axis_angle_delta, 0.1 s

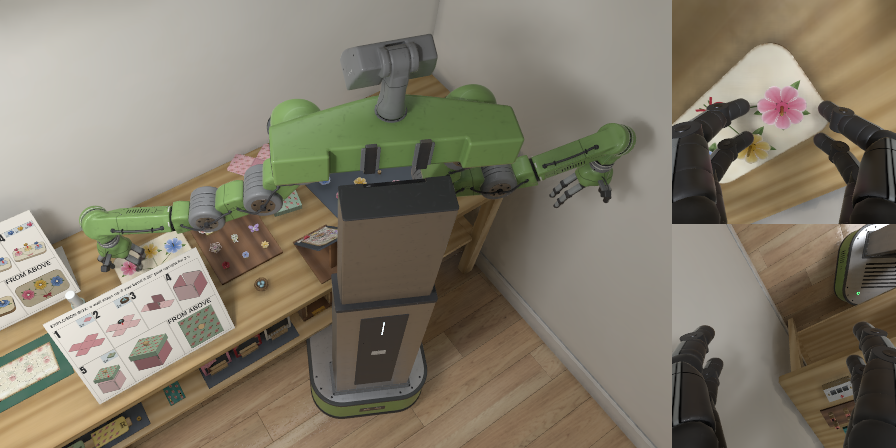R 78 -607 254, 0 -1 -100, 0 100 -1, 126, tips 18 -74 147, 18 74 147, -18 74 147, -18 -74 147. L 127 756 60, 7 -1 -100, 22 97 1, 64, tips 18 40 146, 18 -40 146, -18 -40 147, -18 40 147. Base. Camera -792 218 1602, 54 -7 -84, -12 -99 0

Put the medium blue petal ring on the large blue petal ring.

right position: 0.0 0.0 0.0; middle: 0.0 0.0 0.0
left position: 0.3 -0.6 0.5; gripper: 5.8; thumb: 0.0 -0.1 0.0; index: 0.0 0.2 0.0; middle: 0.0 0.3 0.0; ring: 0.0 -0.2 0.0
base: 0.0 0.0 0.0
